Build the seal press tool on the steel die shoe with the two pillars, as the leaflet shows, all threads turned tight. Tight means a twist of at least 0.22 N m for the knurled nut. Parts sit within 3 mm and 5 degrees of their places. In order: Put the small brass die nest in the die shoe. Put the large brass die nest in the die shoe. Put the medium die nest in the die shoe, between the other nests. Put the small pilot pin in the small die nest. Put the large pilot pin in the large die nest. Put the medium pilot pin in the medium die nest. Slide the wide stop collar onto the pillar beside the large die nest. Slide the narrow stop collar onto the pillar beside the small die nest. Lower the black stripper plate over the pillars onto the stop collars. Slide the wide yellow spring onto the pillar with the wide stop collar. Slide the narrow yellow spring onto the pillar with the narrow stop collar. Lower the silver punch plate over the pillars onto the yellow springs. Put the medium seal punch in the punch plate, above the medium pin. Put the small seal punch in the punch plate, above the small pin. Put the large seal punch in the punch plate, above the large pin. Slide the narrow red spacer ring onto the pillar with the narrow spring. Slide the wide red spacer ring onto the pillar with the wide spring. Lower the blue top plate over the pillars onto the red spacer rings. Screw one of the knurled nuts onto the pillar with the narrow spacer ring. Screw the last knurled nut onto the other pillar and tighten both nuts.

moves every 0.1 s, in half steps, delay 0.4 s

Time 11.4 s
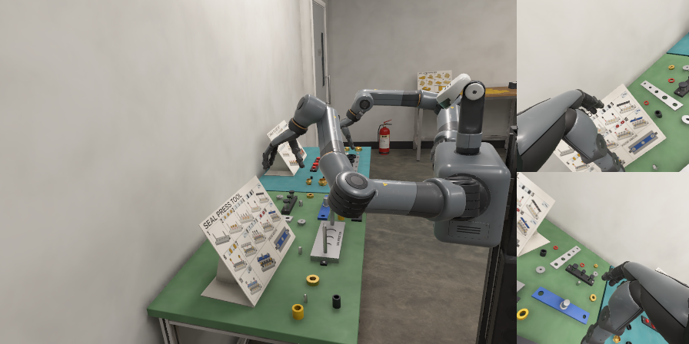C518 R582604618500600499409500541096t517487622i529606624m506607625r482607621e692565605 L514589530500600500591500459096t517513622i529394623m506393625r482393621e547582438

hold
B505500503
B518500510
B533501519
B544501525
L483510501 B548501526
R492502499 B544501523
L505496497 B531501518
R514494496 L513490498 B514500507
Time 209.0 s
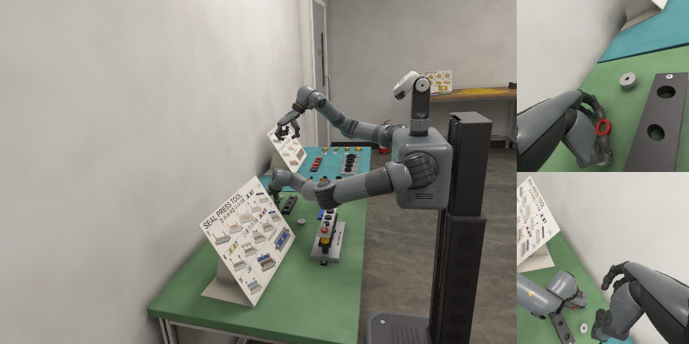C518 R526594630500600500401500490020t517521608i526572609m506544574r487540566e611598675 L500678630499600500561500421013t517475607i526434609m506456570r487460561e551621529

R500460500e502458501 L501458498m500499498r500499499e501460503
R503452499e502450501 L500450500e499452502
R503446499e498448499 L500446500e497450501
R500442500e496448499 L500442500e496448499
R500446500e496452499 L500446500e498450499
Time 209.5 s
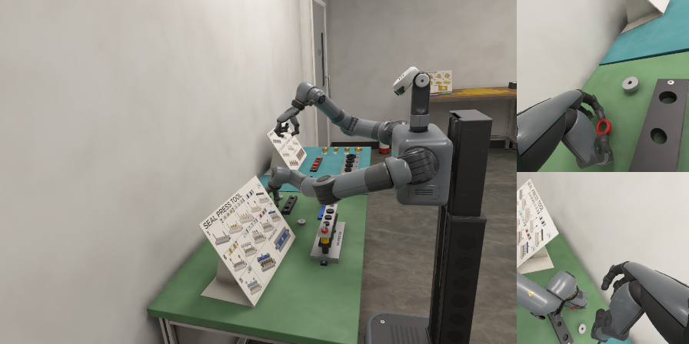C518 R526588630500600500401500490020t517521608i526572609m506544574r487540566e611591674 L500673630499600499561500421013t517474607i526434609m506456566r487459559e551613528

R500454500e498456499 L500454500e499454502
R500456500e500456500 L500456500e499456502
R500456500e500456500 L502456501e500458500
R500454500e500456500 L501456498e500458500
R501454498e500456500 L501456498e500456500
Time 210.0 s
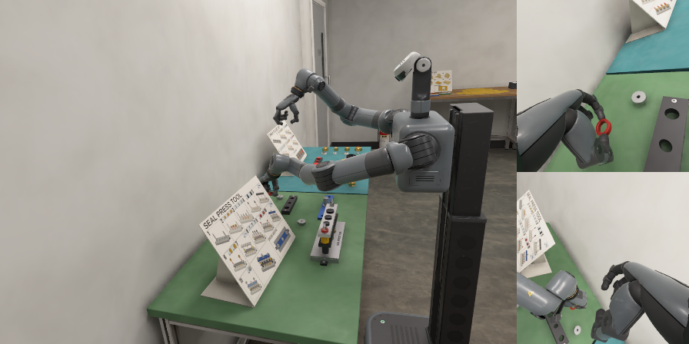C518 R526573630500600500401500490020t517521608i526572609m506544574r487540566e611577674 L500658630499600499561500421013t517474607i526434609m506455565r487458558e551599528

R501456498e500456500 L501454498e499454502
R501456498e502456501 L500454500e499454502
R500456500e502456501 L500456500e499456502
R502456501e502456501 L500456500e499456502
R502458501e502456501 L500458500e499456502
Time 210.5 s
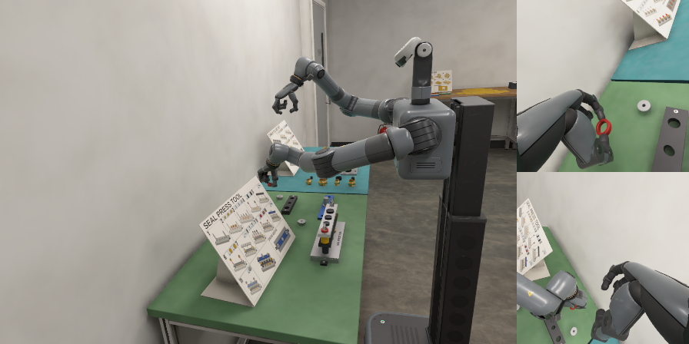C518 R526561630500600500401500490020t517521608i526572609m506544574r487540566e610565674 L500646630499600499561500421013t517474607i526434609m506455565r487458558e551587528

R500458500e500458500 L500460500e501458503
R500454500e498456499 L502454501e500456500
R500454500e500456500 L501454498e500456500
R501456498e500456500 L501456498e500456500
R501456498e500456500 L500456500e499456502
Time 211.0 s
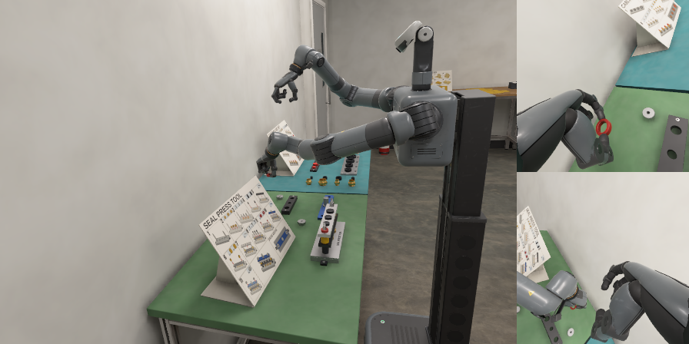C518 R526549630500600500401500490020t517521608i526572609m506544574r487540566e611553674 L500634630499600499561500421013t517474607i526434609m506455565r487458558e551575528

R500458500e500458500 L500456500e499458502
R500462500e502460501 L500462500e501460503
R500470500e505464504 L502470501e503462503
R500480500e504474501 L500480500e501472503
R502490501 L501490498t500499500i500505498
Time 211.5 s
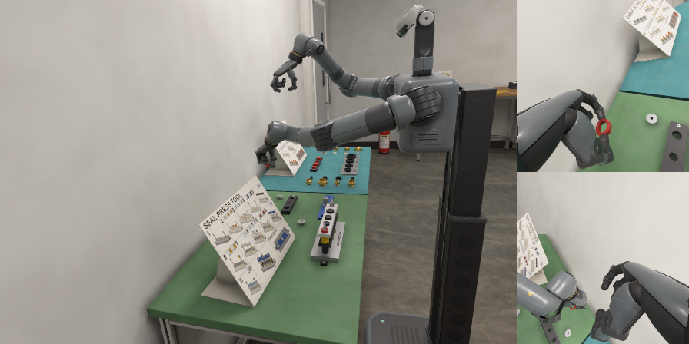C518 R526537630500600500401500490020t517521608i526572609m506544574r487540566e611541674 L500622630499600499561500421013t517474607i526434609m506455565r487458558e551563528

R500496500 L500496500
hold
hold
hold
L503496499
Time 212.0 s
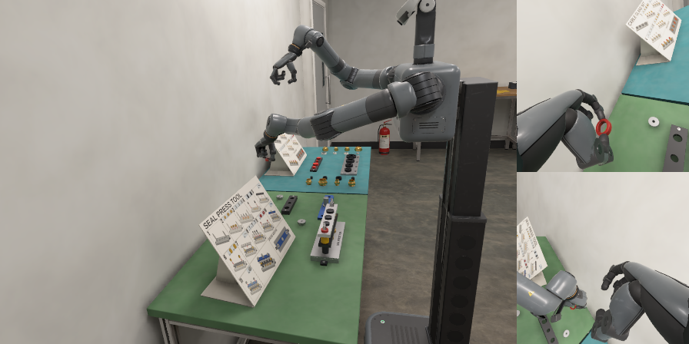C518 R526531630500600500401500490020t517521608i526572609m506544574r487540566e611536675 L500616630499600499561500421013t517474608i526434609m506455565r487458558e551558528

L509488492500502500500
L516478482
L528476467498504499500
L540480454500506500500
L553486440501506498500
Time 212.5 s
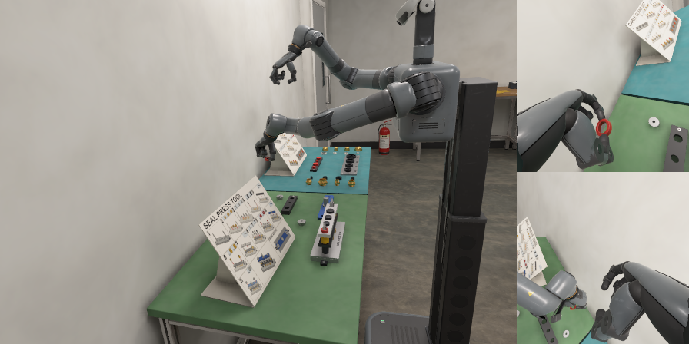C518 R526531630500600500401500490020t517521608i526572609m506544574r487540566e611536675 L500616630499600499561500420013t517475608i526434609m506455565r487458558e550558527

L563490430501508498500
L569494424498510499500
L572500422498508499500e506502410
L572504420499508497500e511498407
L572510422499510497500
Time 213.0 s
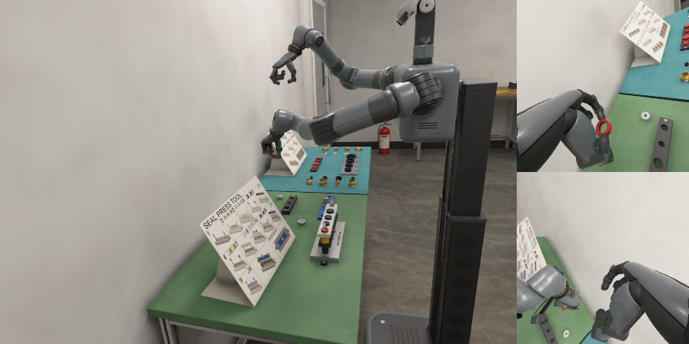C518 R526531630500600500401500490020t517521608i526572609m506544574r487540566e611536675 L511611618499600500557500418013t517475608i526434609m506455565r487458558e548559508

L572514420499510497500
L572518422499508497500
L572524422499508497500
L569528424498510499500
L568534426498510499500
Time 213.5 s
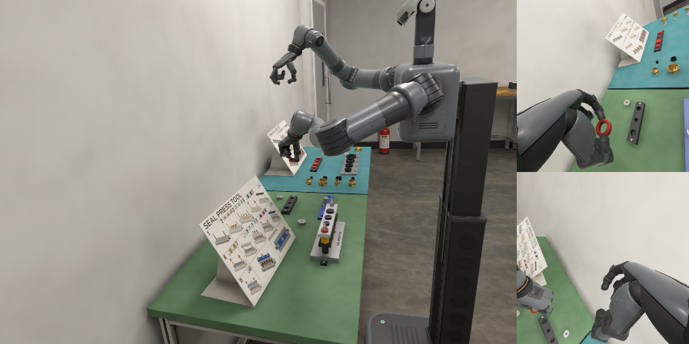C518 R526531630500600500401500490020t517521608i526572609m506544574r487540566e611536675 L530611597499600500550500413013t517475608i526434609m506455565r487458558e552560484

L565544429499508497500e546496431
L559554435501508498500
L552562443500508500500
L539566458498508499500
L526564473499506497500
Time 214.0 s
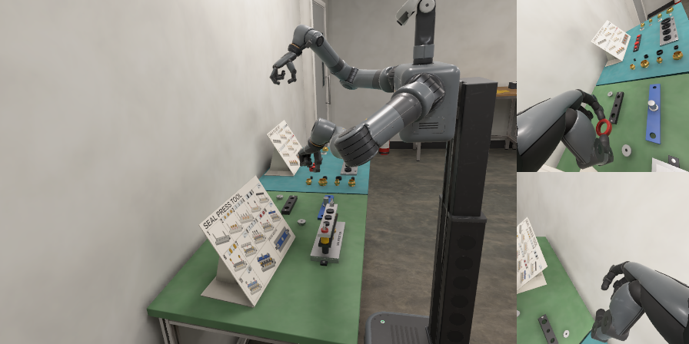C518 R526531630500600500401500490020t517521608i526572609m506544574r487540566e611536675 L548619577499600499543500409013t517475608i526434609m506455565r487458558e563561463

L511550487500504500500
L504536495500504500500
L500522500
L502512501
L502506501
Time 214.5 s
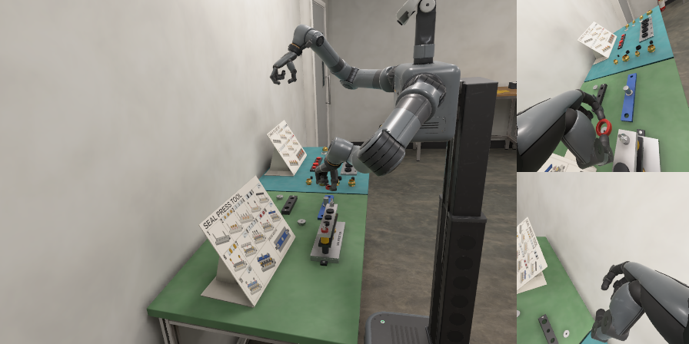C518 R526531630500600500401500490020t517521608i526572609m506544574r487540566e611536675 L559635565500600499537499407013t517475608i526434609m506455565r487458558e572565455

hold
hold
L498500499
hold
hold
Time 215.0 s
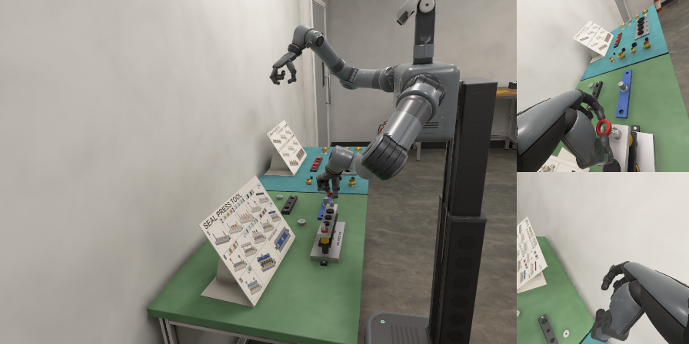C518 R526531630500600500401500490020t517521608i526572609m506544574r487540566e611535675 L559640565500600499535500406013t517475608i526434609m506455565r487458558e573567456

hold
L504506501497500501500
L506514502494500500500
L504520501496500501500
L501522503
L500522500
L500522500
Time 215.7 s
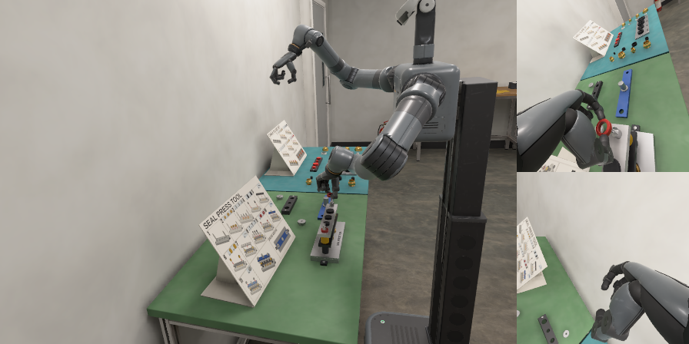C518 R526531630500600500401500490020t517521608i526572609m506544574r487540566e611535675 L560641565499600498535498406013t517475608i526434609m506455565r487458558e573568457

L500522500
L500522500
L500520500
L500518500
L501512498
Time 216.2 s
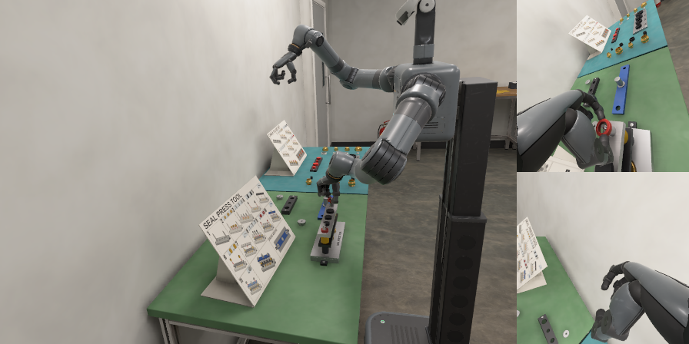C518 R526531630500600500401500490020t517521608i526572609m506544574r487540566e611535675 L560647565499600497535497406013t517475608i526434609m506455565r487458558e574572458

hold
hold
hold
hold
hold
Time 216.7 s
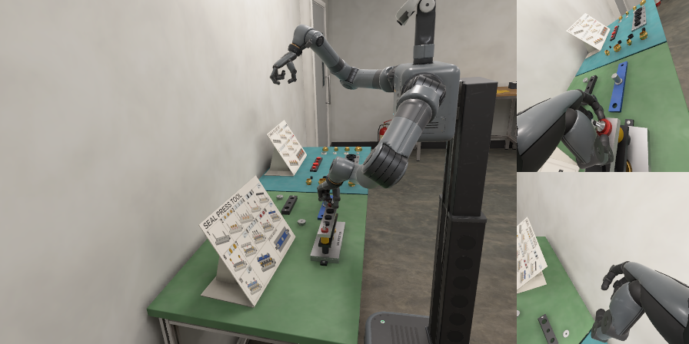C518 R526531630500600500401500490020t517521608i526572609m506544574r487540566e611535675 L560651565499600497535497406013t517475608i526434609m506455565r487458558e575574459

L498502499
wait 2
Ri500500501
Rt500498504i500503506m500500505
Rt500489512i501514514m500502521
Rt500477515i502526514m500523541
Rt500472509i502528506m500555542
Rt501478502i502517500m500553526
Rm500538507
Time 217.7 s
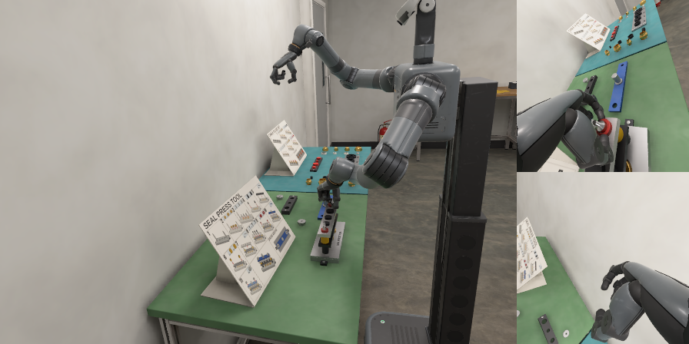C518 R526531630500600500401500490023t517520610i526575614m506543578r487540566e611535675 L560651565499600497535497406013t517475608i526434609m506455565r487458558e575574459

Ri500502500m500517500
hold
Rt500499500
hold
R501502498t500502501i500498501m500498500 Lt500498499i500503499
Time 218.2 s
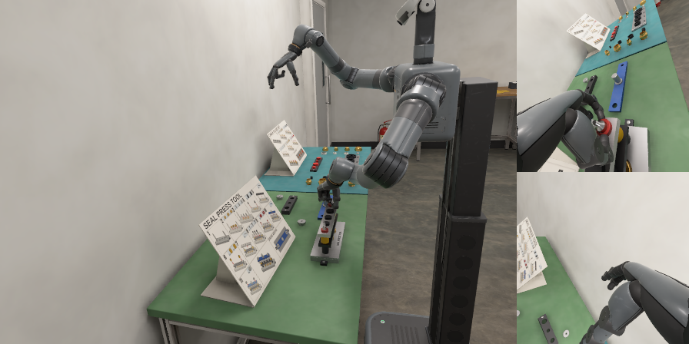C518 R526531630500600500401500490096t517488622i529606623m506602625r487540566e611535675 L560651565499600497535497406013t517475608i526434609m506455565r487458558e575574459

R508506496500492500500t500508502i499492502m500492500 Lt500499500i500501500
R517510493500484500500t500513501i499489501m500489499 Lt500501500i500499500
R525522489500478500500i499490500m500489500 Lt500502500i500499500
R529538488500472500500t499511500i499493499m500488500 Lt500503500i500498500
R530548487500466500500t499513500i499492499m500488500 Lt500503500i500497500
R532554487500464500500t500513500i499490500m500488500 L500498500t500506501i501493500m500500502r500500501
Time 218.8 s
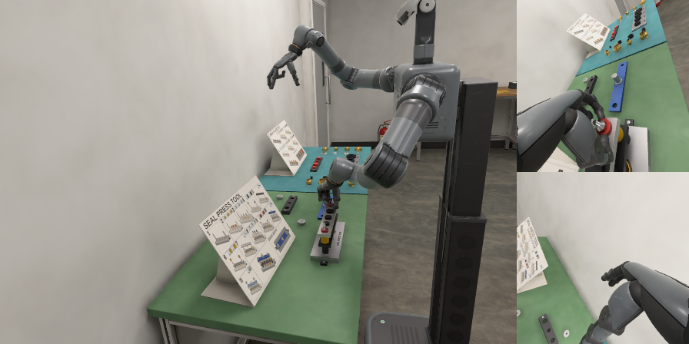C518 R527532629500600500401500486091t517493623i528599626m506601625r487540566e613537675 L560651565499600497535497406014t517475608i526434609m506455565r487458558e575574459

R532556487500464500500t500512500i499489500m500488500 L500484500t500506501i501493501m500501505r500501504e490488499
R530556487501462498500t500509500i499489500m500493500 L499464502t500503500m500501507r500502506
R529558488501462498500t500502500i500496500m500495500 L499444502500498500500t500499499i500499500m500500506r500501505
R529560488500462500500t500502500i500495500m500496500 L498428499500494500500m500500505r500500504
R527560488498462499500i500498500m500498500 L486416498500488500500
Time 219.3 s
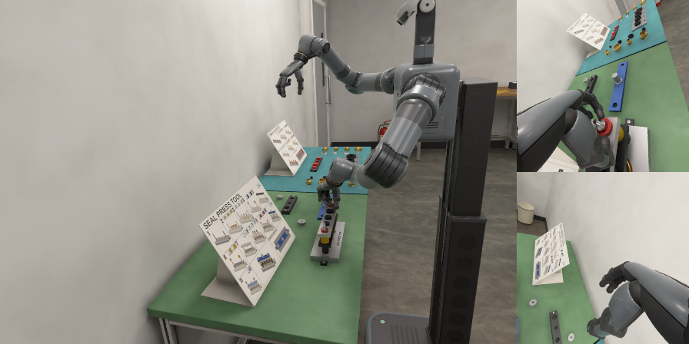C518 R535544626499600500409499458055t517512624i527584625m506582625r487540566e621545679 L560651565499600497535497406022t517481608i526428609m506456566r487458559e574573458

R526560490499462497500t501511499i499493499m500495499r500500498 L470408496501482498500r500500502
R525560489501462498500t500501500i500498500m500499500r500500501 L447410495501478498500
R523560488500462500500t500499500i500501500r500500501 L431420492500478500500e478442495
R522562490500462500500i500502500m500502500 L417430490500478500500e480446498
R521562492500464500500m500501500 L407442489500478500500e483456501
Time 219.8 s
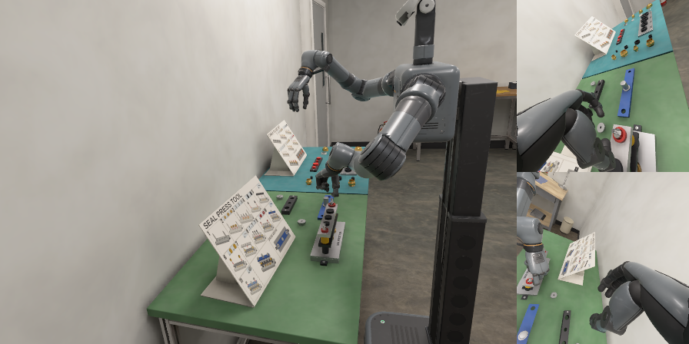C518 R543560623499600500430500428040t517518624i526575625m506574625r487540566e628555679 L557632564499600497542498409023t517481608i526426609m506457574r487459566e571563455

R522562490501462498500 L401452487502476501500
R520562490501462498500 L399462486502476501500
R520562492500462500500 L395472487500478500500
R520564492500462500500 L395480487500478500500
R517564493500462500500 L405492488501480503500
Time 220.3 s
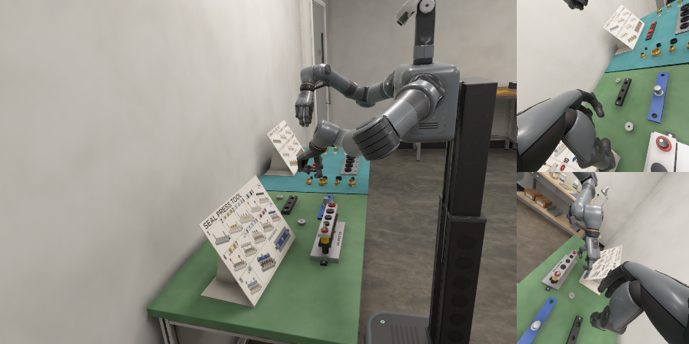C518 R549576620499600500459499409038t517520623i526574625m506574624r487540567e632562678 L536613562500600498560498420023t517481608i526426609m506456575r487459567e566551455

R516564495500462500500 L421502489501482503500
R515562494500464500500 L452514493499488502500
R515562492501464498500 L476520496499492502500
R515564492503462499500 L490520497
R515564494502462501500 L496512499
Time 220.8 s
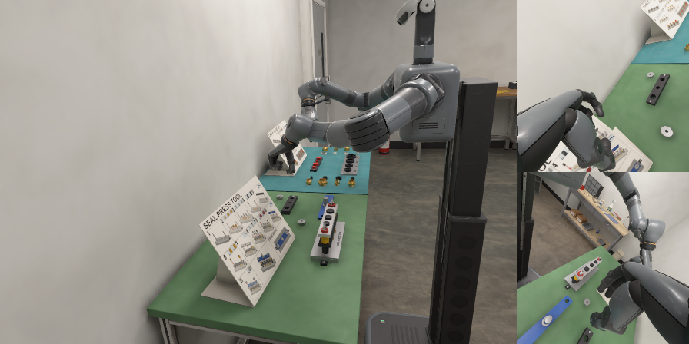C518 R555594618499600500495499400038t517520623i526574625m506574625r487540567e632569675 L509608559500600499575499434023t517481608i526426609m506456575r487459567e562550460

R512564495500462500500 L500506500
R512564495500462500500
R510564495500462500500 L500500500
R510566495500462500500
R509564497502464501500
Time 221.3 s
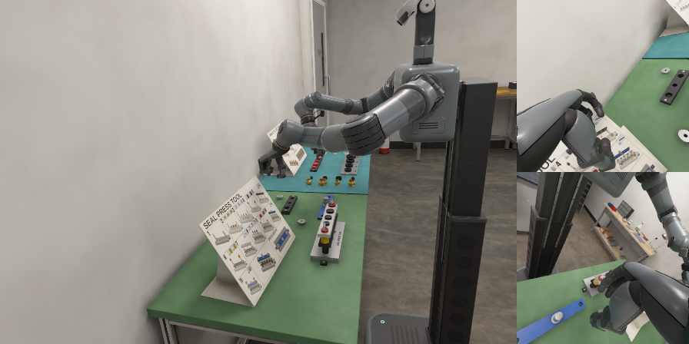C518 R559611616500600500530500405038t517520623i526574625m506574625r487540567e628574671 L504612558500600499578499437023t517481608i526426609m506456575r487459567e561552461

R507564498502464501500
R506564496500462500500
R505566497500462500500
R504566499502462501500
R504562499502464501500
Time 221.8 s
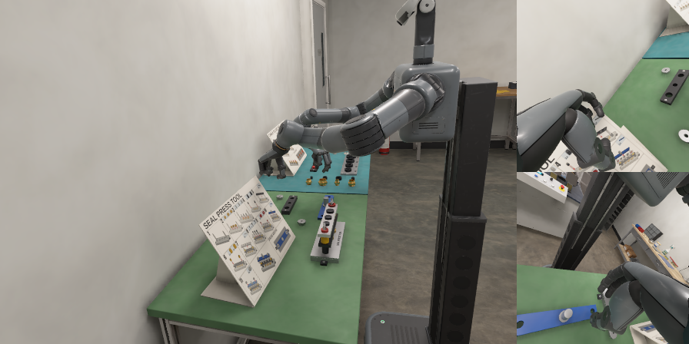C518 R561629615500600500561500421038t517520623i526574625m506574625r487540567e623579666 L504612558500600499578499437023t517481608i526426609m506456575r487459567e561552461

R503556497499468502500
R501548498499472502500
R500536500502480501500
R500526500502488501500
R502518501
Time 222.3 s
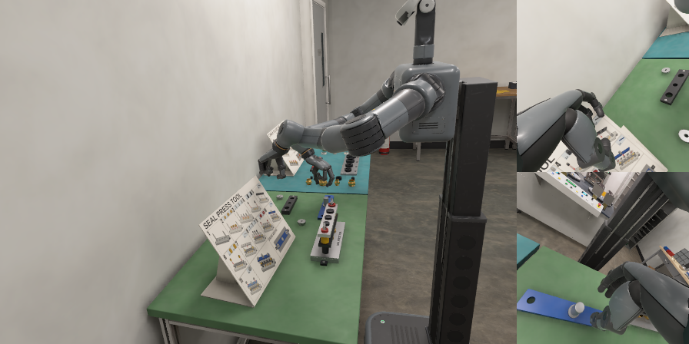C518 R562647614500600500585500447038t517520623i526574625m506574625r487540567e617582659 L504612558500600499578499437023t517481608i526426609m506456575r487459567e561552461

R502512501
R503506499500500500500
R500502500
hold
R500500500
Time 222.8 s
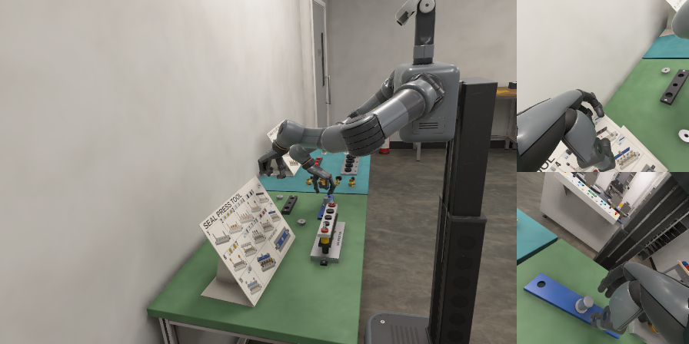C518 R562655614500600500591500459038t517520623i526574625m506574625r487540567e615584656 L504612558500600499578499437023t517481608i526426609m506456575r487459567e561552461

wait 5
L502500501
hold
hold
hold
R510516509
R519530519
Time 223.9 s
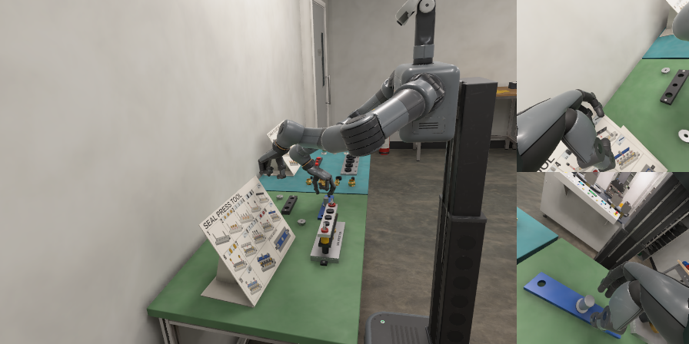C518 R562655614500600500591500459038t517520623i526574625m506574625r487540567e615584656 L504612558500600499578499437023t517481608i526426609m506456575r487459567e561552461

R517534514498498499500
R504530506
R500526500500500500500
R499522497t500503500i500498500m500497500
R501516498t500505500i500495500m500495500
R500508500t500505500m500495500
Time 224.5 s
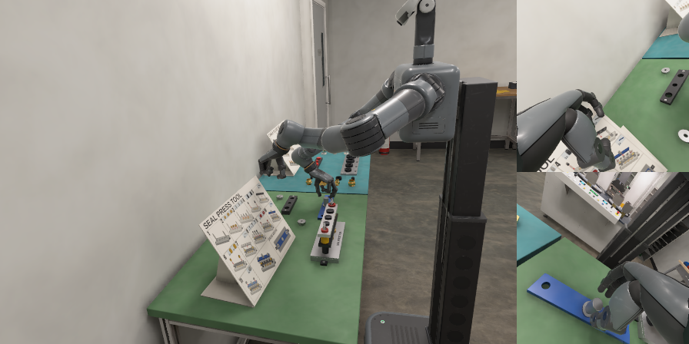C518 R565661617500600499591500460038t517520623i526574625m506574625r487540567e617585656 L504612558500600499578499437023t517481608i526426609m506456575r487459567e561552461

Rt500504500i500495500m500495500
R500500500t500504500i500495500m500495500
Rt500504500i500495500m500495500
Rt500504500i500495500m500495500
Rt500504500i500495500m500495500
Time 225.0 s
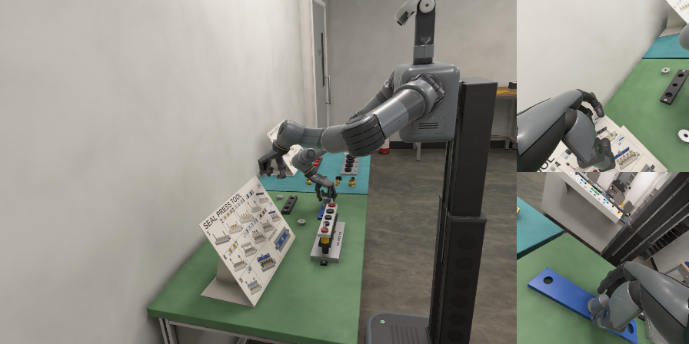C518 R565666617500600500591500459028t517524623i526569625m506569625r487540567e616586655 L504612558500600499578499437023t517481608i526426609m506456575r487459567e561552461

Rt500504500i500501500m500500499
Rt500505499i500497499m500497499
Rt501516495i499491497m500492497r500500497
Rt503525490i499485495m500486494
Rt503523491m500488494r500500497
